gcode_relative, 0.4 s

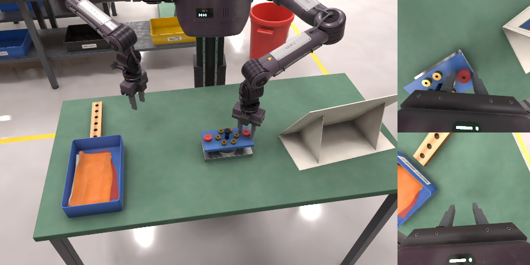R 322 -306 1020, 0 1 -100, -87 49 1, 42. L 434 111 950, -1 0 -100, 50 87 0, 40. Base. Camera 1329 -88 1872, -70 1 -72, 3 100 -1

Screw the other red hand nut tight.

T2 G91 G1 X-0.2 Y0.2 Z0.3 A0.1 B-0.4 C0.3 S0.0
